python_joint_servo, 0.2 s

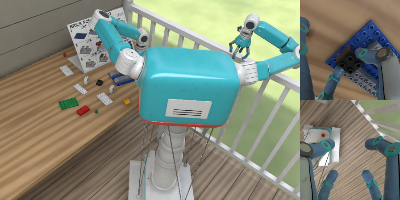R joints 56 85 -22 133 -75 104 14, 333 -328 273, 12 1 -99, -64 -77 -9, 62, tips 0 -38 123, 38 0 123, 0 37 123, -38 0 123. L joints 92 53 -103 104 -87 62 -83, 447 208 56, -1 0 -100, -86 -51 0, 25, tips 0 19 122, 76 0 122, 0 -19 123, -76 0 121. Torso joints 392. Base. Camera -1004 267 1134, 73 -8 -68, -1 -99 10
right.servo_j([0.975, 1.475, -0.388, 2.322, -1.302, 1.819, 0.246])
right.gripper.move(0.062)
right.move_thumb(0.000, -0.038, 0.123)
right.move_index(0.038, 0.000, 0.123)
right.move_middle(0.000, 0.037, 0.123)
right.move_ring(-0.038, 0.000, 0.123)
left.servo_j([1.602, 0.931, -1.794, 1.819, -1.513, 1.076, -1.443])
left.gripper.move(0.025)
left.move_thumb(0.000, 0.019, 0.122)
left.move_index(0.076, 0.000, 0.122)
left.move_middle(0.000, -0.019, 0.123)
left.move_ring(-0.076, 0.000, 0.121)
torso.move(0.392)
base.move(0.000, 0.000, 0.000)

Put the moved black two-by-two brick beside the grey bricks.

right.gripper.move(0.061)
left.servo_j([1.593, 0.935, -1.801, 1.824, -1.538, 1.061, -1.438])
left.gripper.move(0.010)
left.move_thumb(0.000, -0.008, 0.105)
left.move_middle(0.000, 0.018, 0.095)
left.move_ring(-0.075, 0.000, 0.122)
